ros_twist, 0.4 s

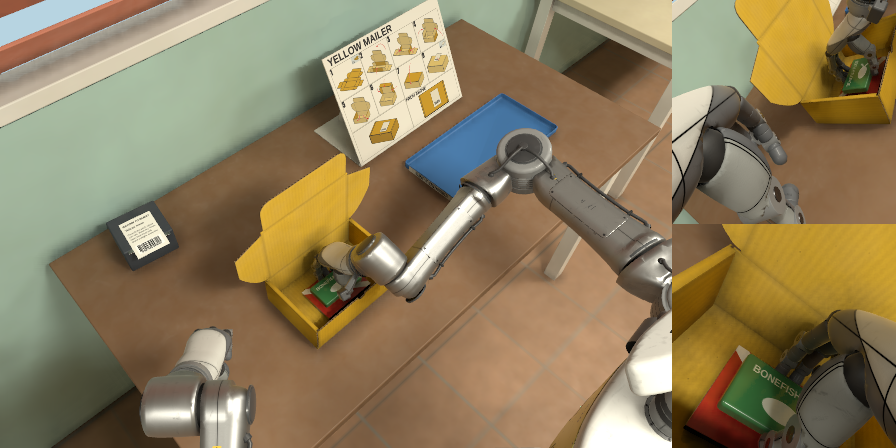R 662 14 813, 0 0 -100, 100 -4 0, 52, tips 13 15 134, 25 84 136, 7 84 136, -11 84 131. L 607 334 972, 9 -10 -99, -66 73 -14, 10, tips 17 -32 122, 18 -70 124, 7 -47 80, -11 -43 71. Base. Camera 187 486 1901, 43 -43 -79, -71 -70 0

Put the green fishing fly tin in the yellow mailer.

right_twist: {linear: {x: 0.002, y: -0.002, z: 0.000}, angular: {x: 0.00, y: 0.00, z: 0.00}}
right_gripper: {position: 0.053}
right_thumb: {thumb_x: -0.003, thumb_y: -0.081, thumb_z: 0.017}
right_index: {index_x: 0.003, index_y: 0.043, index_z: 0.007}
right_middle: {middle_x: 0.001, middle_y: 0.028, middle_z: 0.005}
right_ring: {ring_x: 0.000, ring_y: 0.013, ring_z: 0.002}
left_twist: {linear: {x: 0.000, y: 0.000, z: 0.000}, angular: {x: 0.00, y: 0.00, z: 0.00}}
left_gripper: {position: 0.010}
left_thumb: {thumb_x: 0.000, thumb_y: 0.000, thumb_z: 0.000}
left_index: {index_x: 0.000, index_y: 0.000, index_z: 0.000}
left_middle: {middle_x: 0.000, middle_y: 0.000, middle_z: 0.000}
left_ring: {ring_x: 0.000, ring_y: 0.000, ring_z: 0.000}
cmd_vel: {linear: {x: 0.000, y: 0.000}, angular: {z: 0.000}}
